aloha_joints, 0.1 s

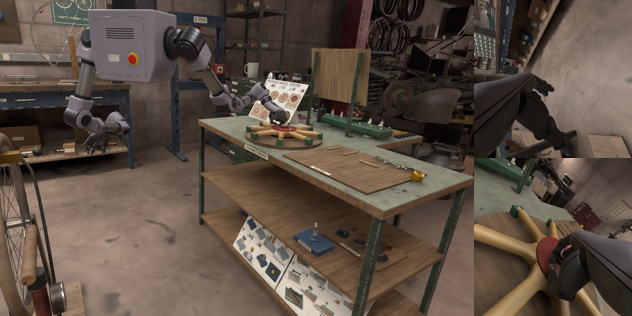R joints 37 12 57 -36 -102 91, 534 -505 862, -9 -12 -99, -25 -96 14, 5, tips 15 32 108, 22 61 110, 5 43 70, -11 40 62, -27 38 57. L joints -20 12 95 -24 -95 69, 189 446 668, -52 1 -85, -22 -97 12, 96, tips 15 12 123, 26 -105 124, 5 -106 125, -16 -106 122, -40 -102 103. Torso joints 433. Base. Camera -1075 -794 1232, 90 29 -33, 32 -95 4
[-0.346, 0.210, 1.653, -0.424, -1.659, 1.209, 1.00, 0.015, 0.012, 0.123, 0.026, -0.105, 0.124, 0.005, -0.106, 0.125, -0.016, -0.106, 0.122, -0.040, -0.102, 0.103, 0.638, 0.208, 1.000, -0.622, -1.776, 1.584, 0.05, 0.015, 0.032, 0.108, 0.022, 0.061, 0.110, 0.005, 0.043, 0.070, -0.011, 0.040, 0.062, -0.027, 0.038, 0.057, 0.433, 0.000, 0.000, 0.000]

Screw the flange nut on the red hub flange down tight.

[-0.349, 0.209, 1.655, -0.424, -1.658, 1.210, 1.00, 0.015, 0.012, 0.123, 0.026, -0.105, 0.124, 0.005, -0.106, 0.125, -0.016, -0.106, 0.122, -0.040, -0.102, 0.103, 0.497, 0.245, 1.247, -0.533, -1.634, 1.216, 0.06, 0.016, 0.032, 0.108, 0.022, 0.062, 0.110, 0.005, 0.043, 0.074, -0.011, 0.040, 0.066, -0.027, 0.038, 0.058, 0.433, 0.000, 0.000, 0.000]
